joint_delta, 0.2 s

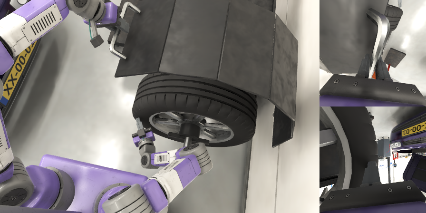R joints 46 106 11 91 -60 -62 -48, 433 -49 735, 83 48 -28, -52 85 -10, 0. L joints -36 30 -17 79 2 54 22, 542 -21 1296, 33 -34 -88, -1 93 -36, 20. Torso joints 351. Camera 32 -271 1997, 36 10 -93, 21 -98 -2

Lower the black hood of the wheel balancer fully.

R492503506485502509508500 L501503501494501504500480
